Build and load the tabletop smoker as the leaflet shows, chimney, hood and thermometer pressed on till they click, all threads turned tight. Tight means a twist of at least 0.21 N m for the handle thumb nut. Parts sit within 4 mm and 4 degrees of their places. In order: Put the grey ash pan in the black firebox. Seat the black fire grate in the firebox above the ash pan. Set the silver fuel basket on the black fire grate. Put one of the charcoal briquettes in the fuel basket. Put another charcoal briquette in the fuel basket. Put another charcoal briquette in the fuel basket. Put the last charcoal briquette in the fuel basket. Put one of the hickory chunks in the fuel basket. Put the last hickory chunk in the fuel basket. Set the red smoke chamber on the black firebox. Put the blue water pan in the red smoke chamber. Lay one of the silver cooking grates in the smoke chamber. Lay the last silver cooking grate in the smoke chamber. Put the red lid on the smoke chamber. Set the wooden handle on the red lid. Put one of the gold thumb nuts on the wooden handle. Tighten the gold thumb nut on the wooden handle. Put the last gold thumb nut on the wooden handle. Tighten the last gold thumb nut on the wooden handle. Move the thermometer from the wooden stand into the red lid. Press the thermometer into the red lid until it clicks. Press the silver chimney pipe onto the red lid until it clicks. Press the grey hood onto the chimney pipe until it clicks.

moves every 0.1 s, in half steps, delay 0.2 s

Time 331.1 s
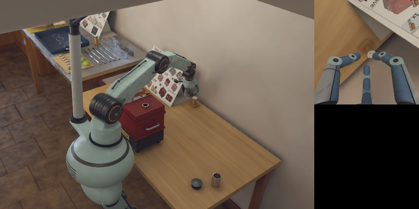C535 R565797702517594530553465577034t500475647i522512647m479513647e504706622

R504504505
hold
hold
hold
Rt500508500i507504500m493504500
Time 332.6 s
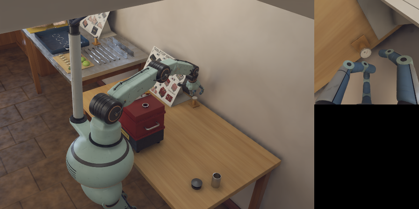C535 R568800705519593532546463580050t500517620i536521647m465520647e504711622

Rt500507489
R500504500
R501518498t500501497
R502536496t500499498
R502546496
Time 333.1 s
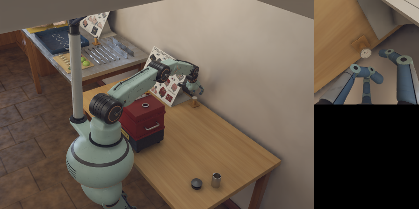C535 R568801705519593532546463580057t500528604i536521647m465520647e504712622

R501546498t500499498
R500536500501500498500t500500497
R500524500t500500497
R500512500t500500496
hold
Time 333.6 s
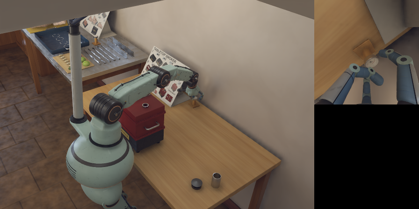C535 R568812705519593532546462580056t500527600i536521647m465520647e505720623

hold
hold
Rt500501501i492495500m508495500
Rm508496500
Rt500501502i493496500m508496500
Rt500501502i492496500m507496500
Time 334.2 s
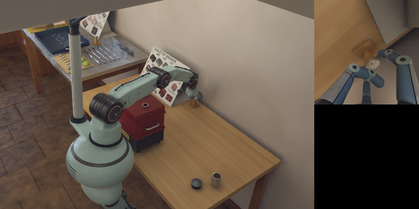C535 R568812705520593533546462580049t500527599i531518647m470517647e505721623

Rt500501502
Rt500500503i495497500
Rt500500502i492496499m506497499
Ri490495498m509496498
Ri489495497m511495497
R500502500i488495496m513496496
Ri488496496m514498496
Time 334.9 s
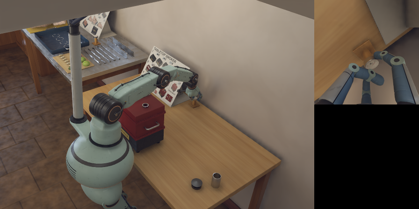C535 R568812705520592533546462580041t500528603i525513648m474513647e505720623

Ri487498496m514499496
R500500500
R500488500
R500468500
R498436499
R494416490
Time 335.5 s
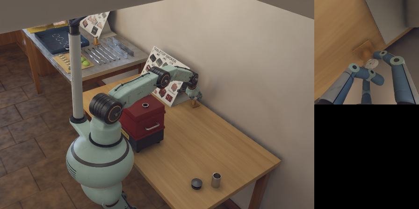C535 R568810705519593533546462580040t500528603i525513648m475513647e505718622

R479422464
R461442436
R458462430
R465474438
R478472461
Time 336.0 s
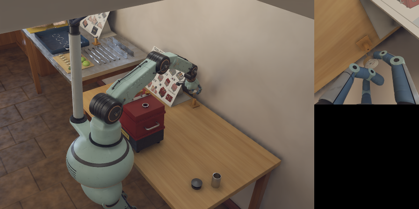C535 R563792695520592533546461580040t500528603i525513648m475513647e502687617

R491458484
R499442497
R500428500
R500430500
R500440500
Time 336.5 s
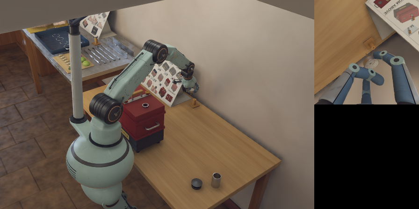C535 R559780689520592533546462580040t500528603i525513648m475513647e498674611

R502464501
R502484501
hold
hold
hold
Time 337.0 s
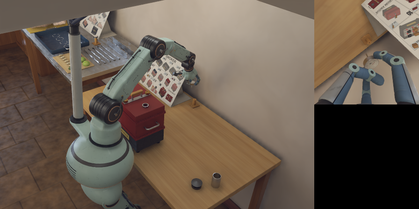C535 R559769688520593533546462580040t500528603i525513648m475513647e497670610

B495498500
B485494500
B471489501
B459485501
B450481501
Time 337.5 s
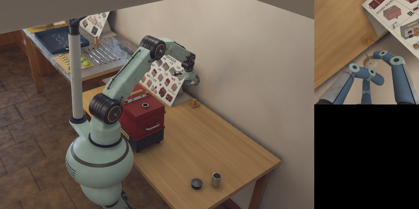C535 R557770686519593532546463580040t500528603i525513648m475513647e493670604

B445479501
B443478501
R500500500 B446479501
B454483501
B462486501
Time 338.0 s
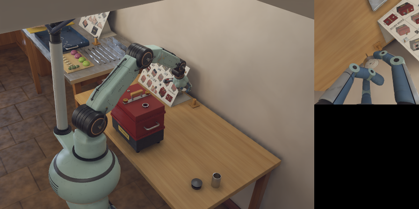C535 R538769657519592533546462580040t500528603i525513648m475513647e476670579

B474490500
B488495500
hold
hold
hold
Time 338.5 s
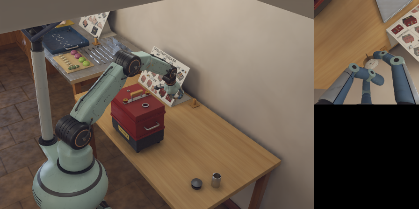C535 R530769646519592533545462580040t500528603i525513648m475513647e469670568

hold
hold
hold
hold
hold
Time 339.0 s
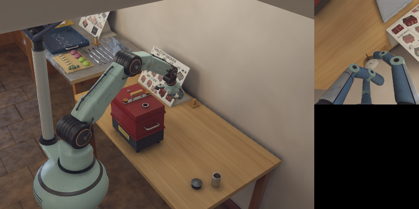C535 R531769647519593533546462581040t500528603i525513648m475513647e469670568

hold
R498470499
R494438499
R479408498
R460396494
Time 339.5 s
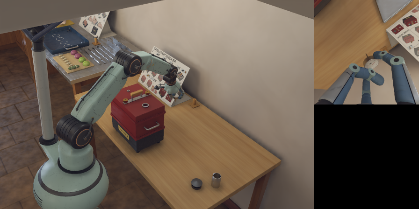C535 R531765647519592533546462580040t500528603i525513648m475513647e468667566

R437396491500498500500
R413412490
R396436487499498502500
R385456486497496501500
R375472483497496501500
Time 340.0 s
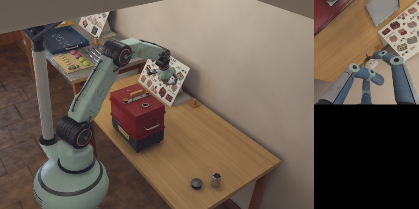C535 R515740645520592534545461581040t500528603i525513648m475513647e454649557

R375482483499496502500
R375486483
R372488484499496502500
R377496484
R385510486
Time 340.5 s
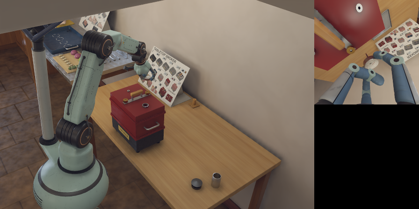C535 R481733640519592534542461582040t500528603i525513648m475513647e437637546

R425534492499498502500
R466552495
R491540500
hold
hold
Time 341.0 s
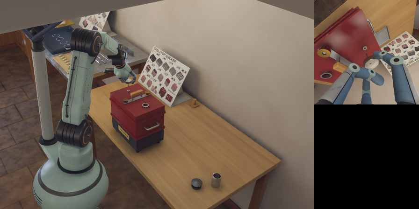C535 R461741637518592534541462583040t500528603i525513648m475513647e432636545

R499500497
R500502500
R500510504502500501500
R500516509504500502500
hold
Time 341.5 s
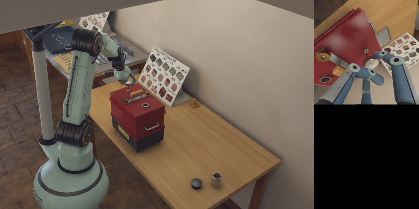C535 R461741638517592534541462583040t500528603i525513648m475513647e432636546

hold
R500500500
hold
hold
hold
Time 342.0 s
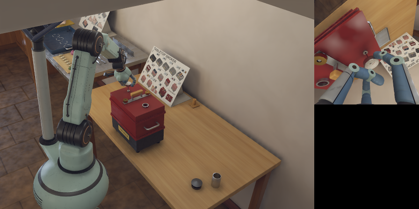C535 R461743638517592535541461582040t500528603i525513648m475513647e433637547

R500500500
R500504500
R502508501501500498500
R502510501
R500508500
hold
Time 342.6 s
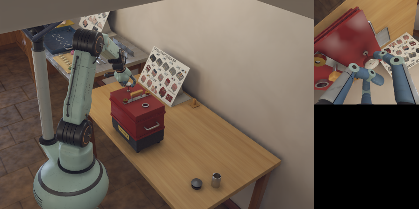C535 R461745639517592535541461582040t500528603i525513648m475513647e433637547

hold
hold
R500508500i496501498m504501498
R500518500i494502497m506501498
R500522500i492502496m508501497
R500518500i489501496m510500496
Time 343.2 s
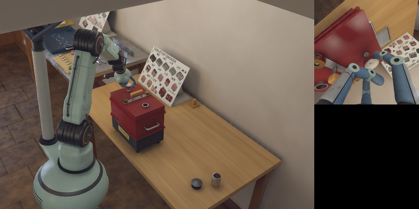C535 R461747639517592536541460582042t500528603i526514647m474514647e433638549

R498514499i488499496m513498496
Ri486496497m515496496
hold
hold
Ri492495500m508495500
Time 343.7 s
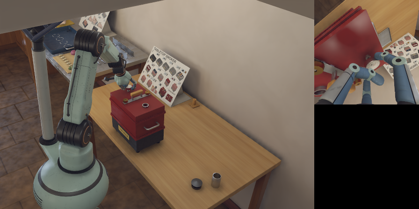C535 R461750639517592536541460582042t500528603i525515647m475515647e434638550

Ri492494501
Rm509495500
Ri489495499
Ri488496498m509496499
hold
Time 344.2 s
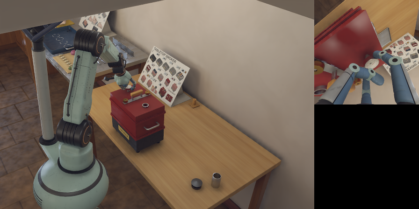C535 R461749639517592536541460582040t500528603i525511650m474512649e434638550

Ri489499498m510496499
hold
hold
hold
hold
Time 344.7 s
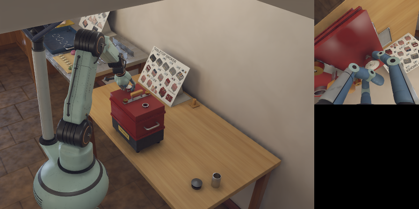C535 R461750639517592535541461582037t500528603i522510650m475509650e434638550

hold
R500502500
R500506500
R500508500
R500508500
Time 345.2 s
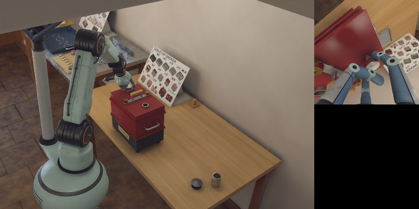C535 R461751639517592536541461582035t500528603i521510650m476509650e434639550

Ri493498498m507498499
Ri492498498
R500500500i492497499m506497500
Rm507497499
Ri508505500m492505500
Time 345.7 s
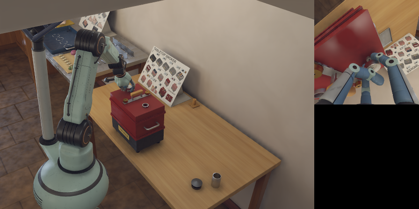C535 R461752639517592535541461582031t500528603i517509649m479507651e434639551

Ri507505499m493505499
Ri507505499m494506499
Ri507505499m493506499
Ri508505499m494506498
Ri508505499m494506498
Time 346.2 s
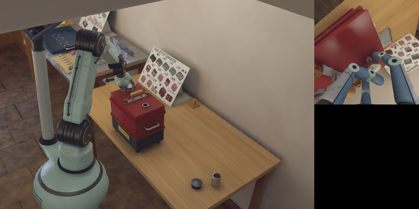C535 R461752639517592536541461582041t500528603i524514649m472513650e434639551

Ri508504499m496505498
Ri505503499
hold
hold
hold
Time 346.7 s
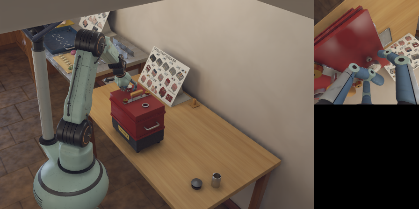C535 R461752639517592536541461582054t500528603i534520647m466519647e434639551

R500486500
R502470501497500501500
R503460504486500506500
R504458509476498512500
R508468515466496518500
R508480518460494519500
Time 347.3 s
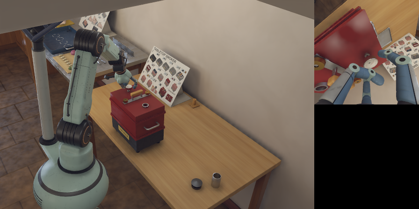C535 R461745639515594529542467585055t500528603i534520647m466519647e434639551

R506488514464496517500
R504492509473498513500
R503496504487498507500
hold
hold
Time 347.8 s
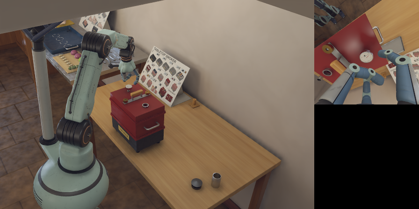C535 R462741642501600501541499591055t500528603i534520647m466519647e439648563

hold
Rt500496510i497498499m503498499
Rt500491517
Rt500491517i498498500
Rt500491512m501500500
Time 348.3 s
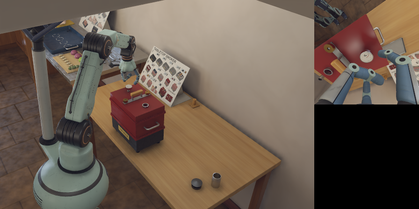C535 R462741641500600500541500591052t500526608i533519647m467519647e439648563

Rt500491508
Rt500491507
Rt500492506
Rt500494502
Rt500494502
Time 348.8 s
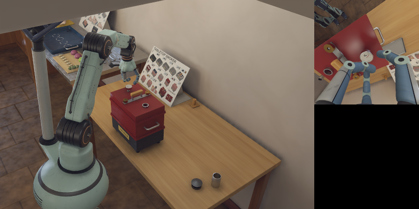C535 R462741641500600500541499591040t500512627i531518647m469518646e439648563

Rt500494502
Rt500494502
Rt500494502
Rt500487508i493497500m506496500
R500494500t500463516i502501500m498501500
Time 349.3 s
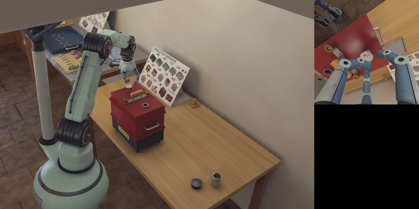C535 R462741641500600500541499591033t500502630i531518647m469518646e439648563

R500490500
R499492502t500475507
hold
R500500500t500496500
hold
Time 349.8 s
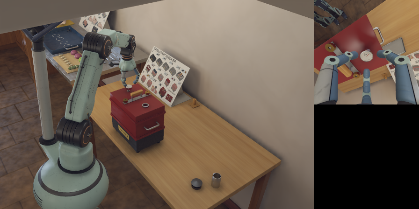C535 R462739642500600501541499591058t500464646i533518647m467519647e438647563

hold
hold
R503520499t500505500i495498500m504498500
R505538498498500499500
R504538500t500505500i495498500m504498500
R502528501t500505500i495497500m504497500
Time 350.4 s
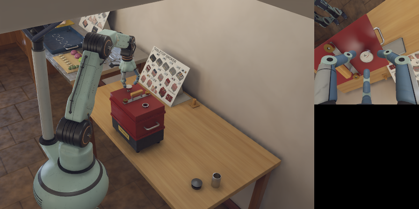C535 R463743641500600500541500591053t500466646i530517647m469518647e439648564

R501516498t500505500i495497500m504497500
R501506498t500505500i495497500m504498500
R500500500t500505500i495497500m504498500
Rt500505500i495497500m504498500
Rt500505500i500499500m504498500
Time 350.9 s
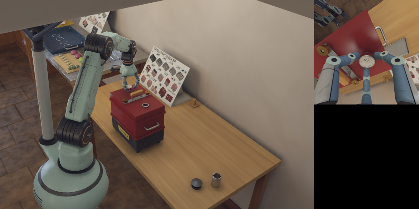C535 R463747641501600500541500591040t500473646i524514647m475515646e439650565

Rt500499500i500500499m504498500
Rt500503499i494496498m504498499
Rt500510496i485491494m511493495
Rt500514495i481489492m514491493
Ri483490492
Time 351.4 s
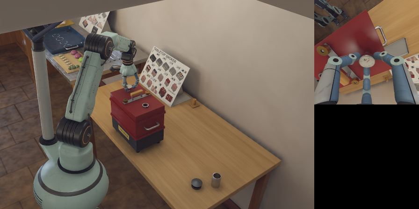C535 R463747641501600500541500591035t500475647i522513647m478513647e439650565

Rm514492493
hold
R500502500
R500508500
R500516500
R502520501t500515493i482489491m516491492
R502522501t500517493i480488490m518490491
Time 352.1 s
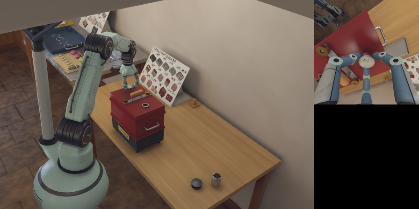C535 R463748641501600500541500591034t500475647i522513646m478512646e440650566

R502524501t500518492i478487488m520489490
R501524498
R503522499
R503518499
R503514499
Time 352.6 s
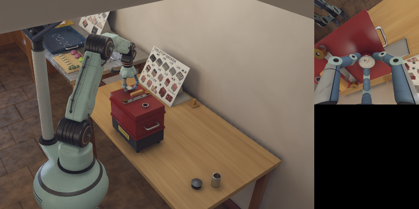C535 R463751641501600500541500591033t500476646i522512646m479512645e440651567

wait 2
R503504499
R503500499
R503498499
R503496499
hold
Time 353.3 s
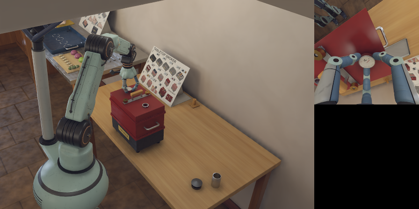C535 R463752641500600500541500591033t500476646i522512646m479513645e440651567

R503496499
hold
hold
R503494499
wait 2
R503492499t500514494i482490492m514491493
Rt500505498i494497498m505497498
Rt500499500i501500500m499500500
Rt500497500i502501500m497502500
Rt500495500i504502500m496502500
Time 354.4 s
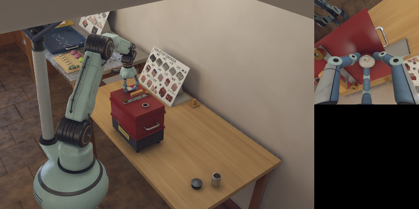C535 R463751641501600500541500591036t500474646i523513647m478513646e440651566

R500498500t500491500i507505499m492504500
Ri507505499m494503501
Rt500496500i504503499
Ri501501500
R500490500m499501500
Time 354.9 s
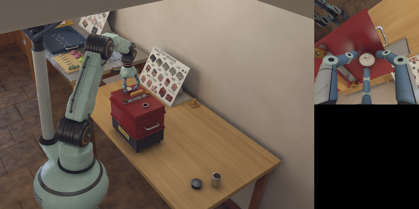C535 R463750641501600500541500591054t500465647i531518646m471517646e440650566

R500468500
R505438496500502500500
R510406490500504500500
R530406469500508500500
R562434440500516500500
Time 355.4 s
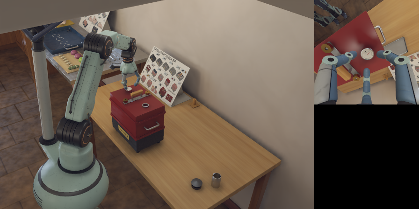C535 R464737640501600500542500591054t500465647i531518647m470518647e439647562

R585474421500520500500
R595514412500522500500
R593538411498524499500
R590544412498524499500
R591548410500524500500
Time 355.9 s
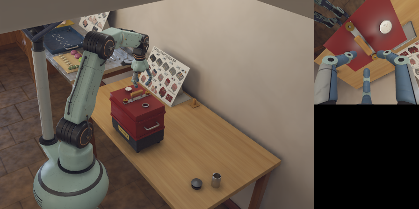C535 R486733620500600500558499582054t500465647i531518647m470518647e444641549

R593548411500524500500
R594548410498524499500
R593548411498524499500
R590546412498522499500
R590546412499522497500
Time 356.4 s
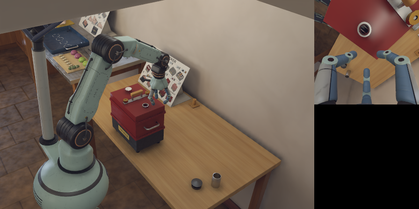C535 R511746596500600500575500567054t500465647i531518647m470518647e455642543

R593546411499524497500
R591546415498524499500
R592546413498524499500
R593546411499522497500
R592546413501522498500
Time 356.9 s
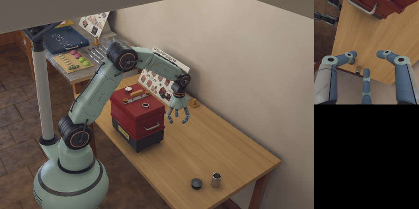C535 R536758573499600500587501549054t500465647i531518647m470518647e471650538

R592548413501524498500
R592548413499524497500
R592546413498522499500
R592548413498522499500
R591548415499522497500
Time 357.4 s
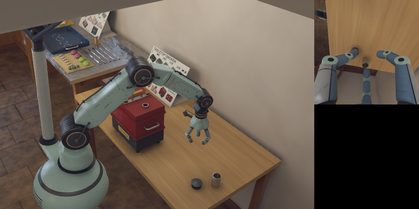C535 R561771549499600500596500529054t500465647i531518647m470518647e489664530

R585562421499522497500
R571582436499518497500
R549588456499512497500
R526578477
R510556494501502498500
